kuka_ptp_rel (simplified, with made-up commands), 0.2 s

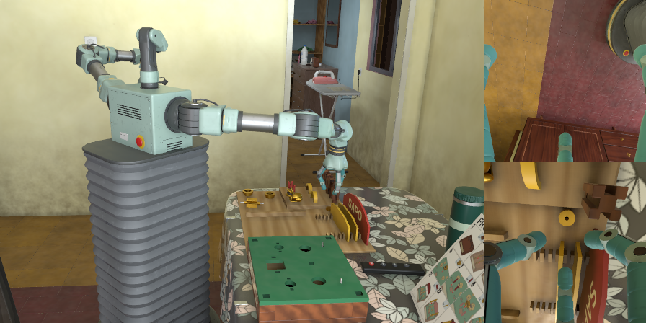R joints 88 56 -104 68 -106 86 -126, 548 -464 112, 2 7 -100, 36 -93 -5, 47, tips 0 -31 147, 27 16 147, -27 16 147. L joints -4 115 5 104 -98 103 -107, 362 503 338, 0 0 -100, 0 -100 0, 142, tips 0 82 147, 71 -41 147, -71 -41 147. Torso joints 369. Base. Camera -886 -1298 737, 70 65 -30, 68 -73 1

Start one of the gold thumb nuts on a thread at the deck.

R: PTP_REL {A1 -0.16, A2 -0.31, A3 0.06, A4 -0.45, A5 0.12, A6 -0.12, A7 -0.19}
R: GRIP(47.0)
